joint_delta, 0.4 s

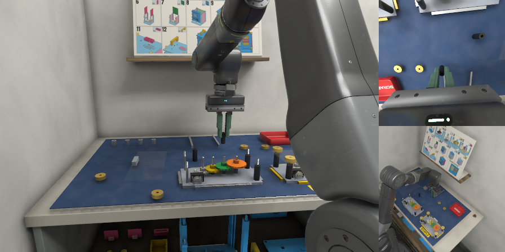R joints -31 37 76 0 68 12, 548 221 867, 0 0 -100, -34 94 0, 12. Torso joints 319. Base. Camera -165 143 1074, 94 25 -25, 26 -97 0

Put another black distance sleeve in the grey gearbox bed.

R401402607501493598488 B500500500
